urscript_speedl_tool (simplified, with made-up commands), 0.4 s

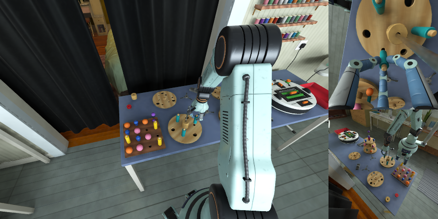R 201 641 516, 0 100 0, -18 0 98, 16, tips 0 -14 146, 15 8 146, -15 8 146. Base. Camera 745, 0 74 67, 100 0 0

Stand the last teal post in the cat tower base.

speedl(in_tool([0.003, -0.007, 0.041, -0.08, -0.01, 0.02]), a=5)
rq_move(253)
set_thumb([0.000, 0.000, 0.000])
set_index([0.000, 0.000, 0.000])
set_middle([0.000, 0.000, 0.000])
set_base([0.000, 0.000, 0.000])
